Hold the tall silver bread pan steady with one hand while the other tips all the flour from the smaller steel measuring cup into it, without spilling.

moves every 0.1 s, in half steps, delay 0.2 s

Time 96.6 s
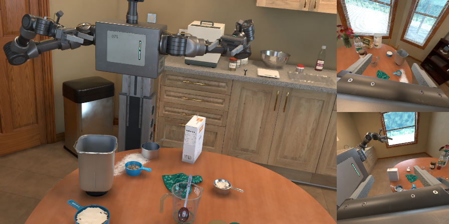C522 R414580649597517483484493402110e312613691 L563577626438529427424501565110e610592731

hold
R502506491500504502500 L501510496502498500500
R504516481502510502492 L501528487504494499500
R508532461507518503500 L504554472506486499500
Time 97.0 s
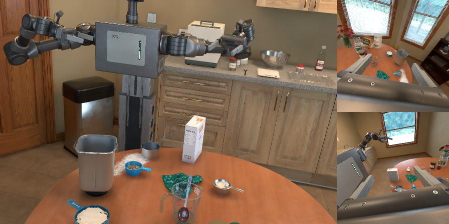C522 R414580649597517483484493402110e312613691 L563577626438529427424501565110e610592731

R509548442509526504495 L507578459508480500500
R513558429512534508500 L509594451512476499500
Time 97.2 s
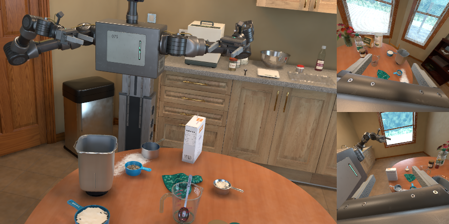C522 R414582647596518479480494402102e312613691 L563580625440530426423501564110e610592731

R513564423512538508494 L511602448514474499500
R515566421512540508500 L508608447514472497500e504506474
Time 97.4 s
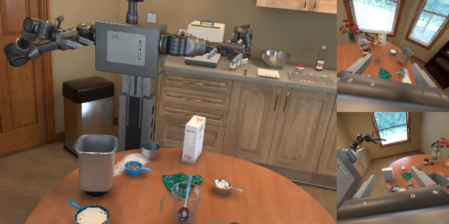C522 R415585642594519473474496404097e313614690 L564586622444532424420500560110e610593731

R513566421512538508494 L510608446514470497497e508508463
R513566423512538508500 L508606447512472497500
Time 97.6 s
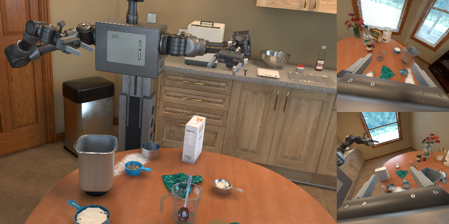C522 R417593633589524460459500409091e315615687 L565598615452537420414497551110e611593730

R511566422512540508494 L510608446514472499496
R511568422512540509500 L511610448514472499500
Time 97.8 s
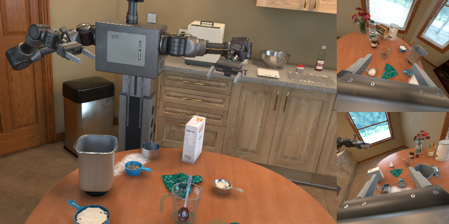C522 R418597628584526453451502413085e318617684 L565606612458540418410496544110e611594727

R511566422512540509495 L511608448514470499500
R511566424512538508500 L511608448514472497500e508504426
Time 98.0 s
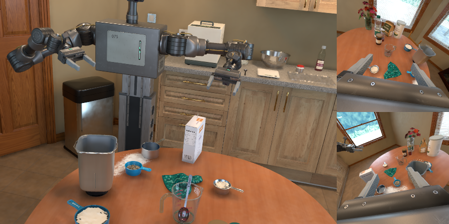C522 R419605618575531442438504422079e321619681 L566619605468544416406494534106e612594722

R511568424512540508494 L511608448514472497500
R510568426512540508500 L509606449512472497500
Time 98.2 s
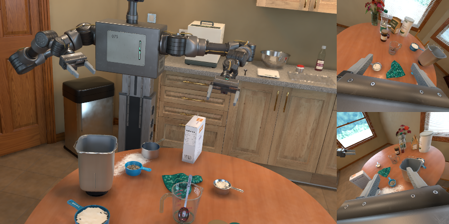C522 R420612611566536434428506431074e325620676 L567629600476548416403494524106e613593716

R510566426512540508494 L509608451512472499500
R508566426512538508500 L509608451514472499500
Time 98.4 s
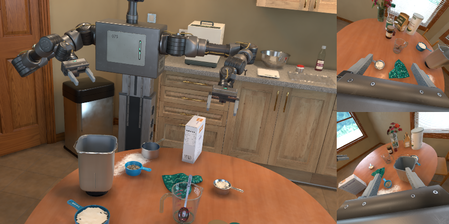C522 R420617605559539430422506438068e330622672 L568637596482551416402494517106e613594708

R508564426512538508495 L509608451514472499497
R508566426512540508500 L509608451514472497500
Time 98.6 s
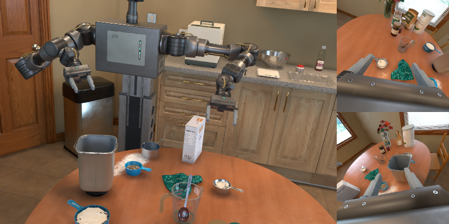C522 R421623598549543424414507449062e336623668 L569647591490555417401494508106e613593699

R508566426512540509494 L509608451514472497500
R508566428512540509500 L509606451514472497500
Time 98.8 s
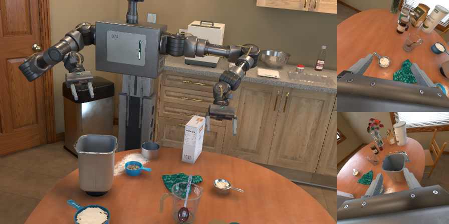C522 R422631589536548420407506463057e342624664 L570660585500560420400494496106e611593688

R508564428512540508495 L507606451514472499500
R509564432512538508500 L508602453512472499500e441528386
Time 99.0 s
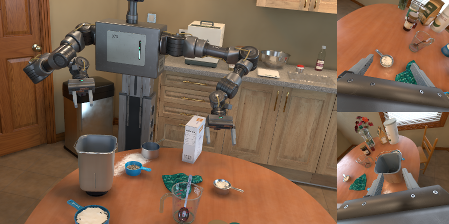C522 R423637582524553418403505475051e349625660 L571671581508563423401496487103e608594677

R508560435512536506500 L507598457512474497500e439528395
R506550445510530506500 L506580464510478498500e443526414
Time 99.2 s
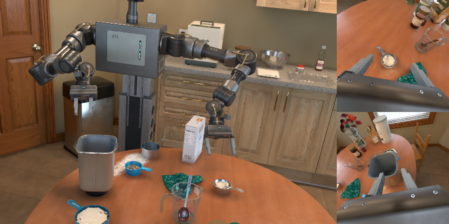C522 R424643576512557418401504488046e357625656 L572681576515566427403497477103e604596666

R503536460505524505500 L504560474508484498500
R501520479503514503500 L503534487
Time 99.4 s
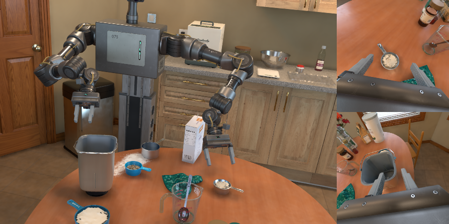C522 R424649569502560420400502499046e364625653 L572690571521569431405498469103e598599656

R501508494500506500497 L502514498502496500500
R500500500500502500500
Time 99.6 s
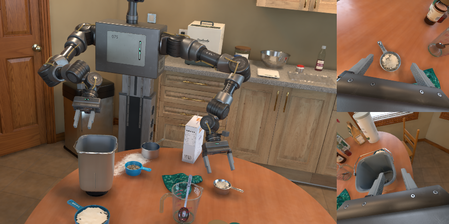C522 R425652566496561421400500505046e370624651 L572695569524570433406499465103e593601649

hold
hold
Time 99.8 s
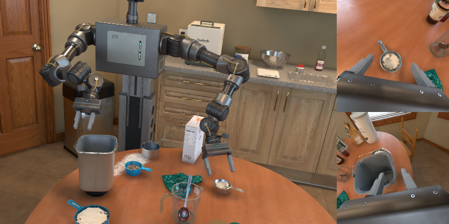C522 R425653565494561421400500508043e371624651 L573697569526571434407500464103e591602648

hold
hold
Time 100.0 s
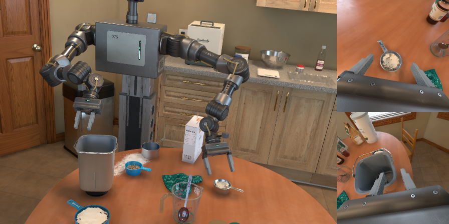C522 R425653565494562421400500508043e372624651 L573696569526571434407500464103e591602648

hold
hold
hold
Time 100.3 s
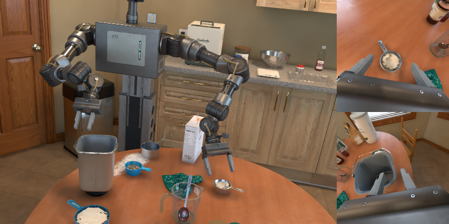C522 R425653565493562422400500508043e372624651 L573697569526571434407500464103e591602648

R500504498 L500500498500494500500
R499510496 L500500498500486500500
R499514494 L499502496502476500500
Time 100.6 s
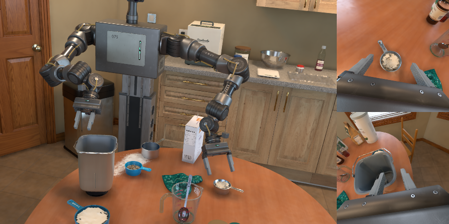C522 R425653565494562421400500508043e372624651 L573696569526571434407500464103e591602648

R498518492500502500500 L497502497502468500500
R500522490 L499502494500462500500
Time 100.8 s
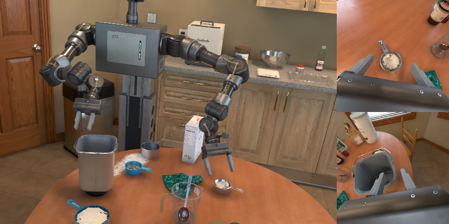C522 R425654565493562421400500508043e371624650 L573696569528571435408500460103e590603647

R502526489 L499502496500460500500
R500526490 L499502496500458500500
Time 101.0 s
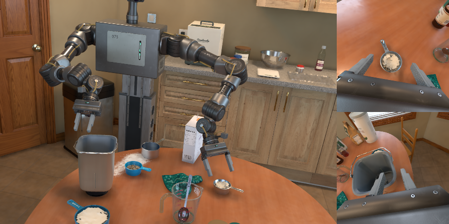C522 R425655564493562422400500508043e371624651 L573697568534571438413500451103e587604643

R500524490500502500500 L499502496502458498500
R499520488 L497502497502458498500
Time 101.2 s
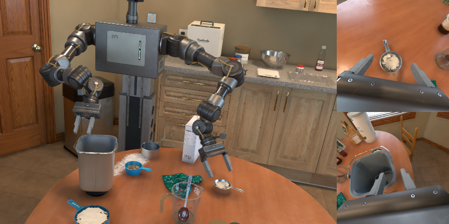C522 R425658563493562422400500509043e371624650 L573697568542571443420499440103e583606639

R499518486 L498502498500458500500
R499516486 L498508498500458500500
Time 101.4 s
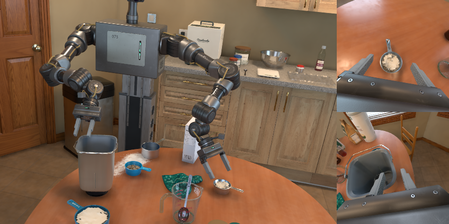C522 R425660563493562422400500509043e372624650 L573697568547571448426499432103e578608635

R499514486 L502514498500462500500
R501512485 L509534494502474500500
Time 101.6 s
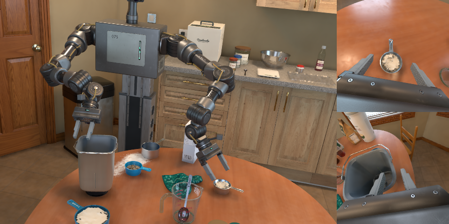C522 R425662561492562422401500510043e372623650 L572697567554571455436500423103e571611631

R499512486 L519550492500486500500
R499512486 L524556490500494498500
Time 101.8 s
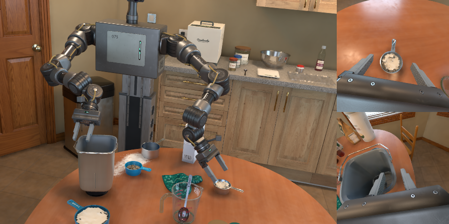C522 R425663560492562422401499510043e373623650 L572698567560571463447499415103e565614628

R499510488 L523550491
R500508490 L517540492
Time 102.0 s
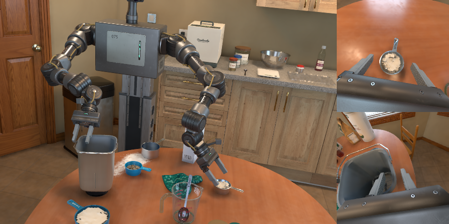C522 R424665558492562422401500510043e373622650 L574703566563571468455500411103e562617627

R498506492 L511532493
R499504494 L507520496
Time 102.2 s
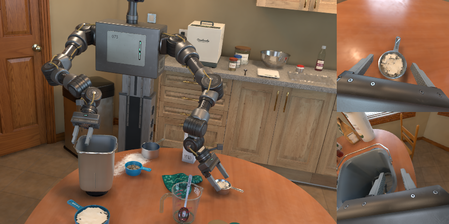C522 R424666557492562422401500510043e374622649 L576708565564571469456500410103e559620627

hold
hold
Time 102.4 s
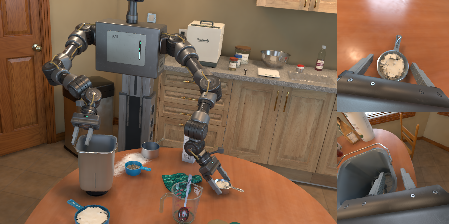C522 R424667556492562422400500510043e375622649 L577712564564571469456500410103e558622627

R500498502500500500460 L500498500500500500460
R500498502500500500460 L498498500500500500460
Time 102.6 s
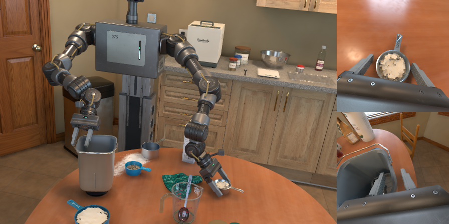C522 R424667555492562422401500510043e375622649 L578713564564571469456500410103e558623627

R498500500500500500460 L498500500500500500460
R498500500500500500470 L498500500500500500460
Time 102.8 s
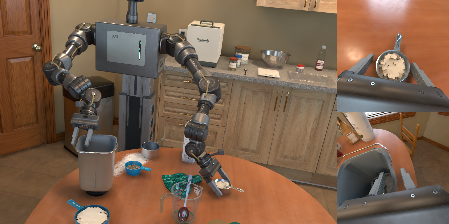C522 R424667555492562422400500510043e375622649 L578713564564571469456500410103e558623627

L500500500500500500460
L500500502500500500490
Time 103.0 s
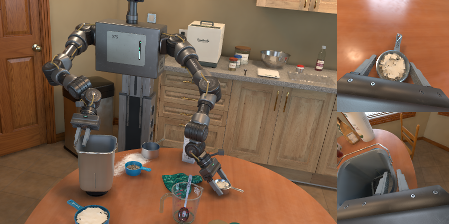C522 R424667555492562422400500510015e375622649 L578713564564571469456500410081e558623627

L500496502500500500490
L500484502500500500490e505484497
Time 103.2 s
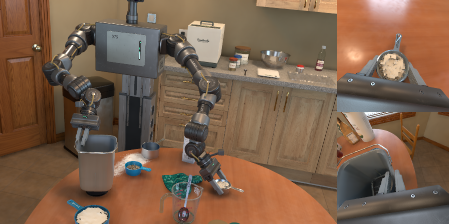C522 R424667555492562422401500510013e375622649 L578713564564571469456500410073e558623627

L500468500
L500448500
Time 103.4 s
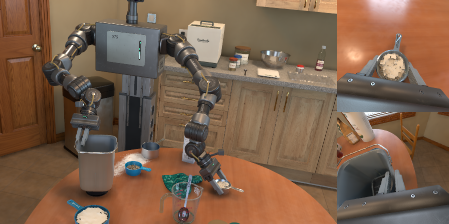C522 R424667555492562422401500510013e375622649 L578713564564571469456500410073e558623627

L500440500
L500444500
